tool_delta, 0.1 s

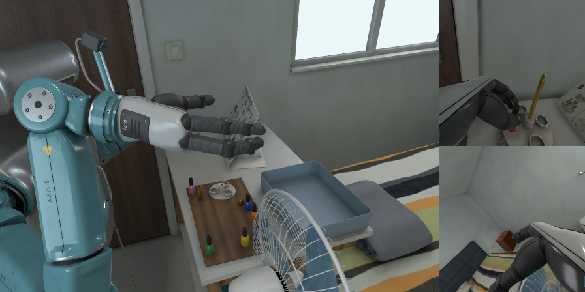R 4 164 365, 84 18 51, 51 6 -86, 96, tips 15 -12 123, 21 106 124, 4 106 125. L -243 701 1425, 71 63 32, 37 6 -93, 22, tips 16 -28 125, 24 -65 125, 6 -66 125. Base. Camera 805, -3 50 87, 100 5 0

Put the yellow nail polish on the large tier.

R500500500 L516500486500500500501t499500499i499499500m500500500 B500500500
